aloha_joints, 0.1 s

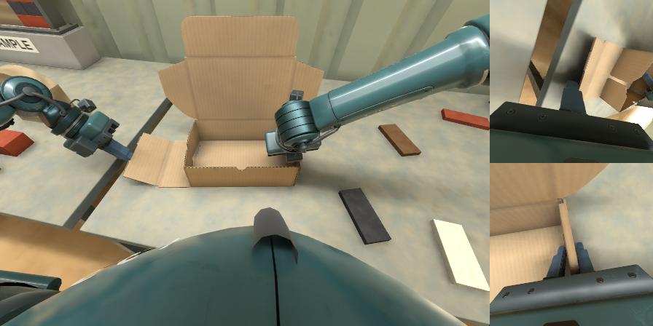R joints 113 16 -126 114 -115 66 -84, 468 -71 874, 53 -11 -84, 12 -97 20, 22. L joints 82 85 -92 107 -63 66 -158, 391 326 879, 7 -54 -84, 11 -83 54, 0. Torso joints 334. Base. Head 6 51. Camera 102 9 1256, 63 7 -78, 11 -99 0
[1.436, 1.476, -1.609, 1.874, -1.098, 1.152, -2.761, 0.00, 1.968, 0.272, -2.197, 1.995, -1.999, 1.153, -1.464, 0.20, 0.334, 0.000, 0.000, 0.000, 0.107, 0.891]

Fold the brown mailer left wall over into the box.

[1.434, 1.475, -1.590, 1.868, -1.013, 1.142, -2.790, 0.27, 1.943, 0.253, -2.225, 1.989, -2.061, 1.159, -1.418, 0.17, 0.333, 0.000, 0.000, 0.000, 0.107, 0.890]
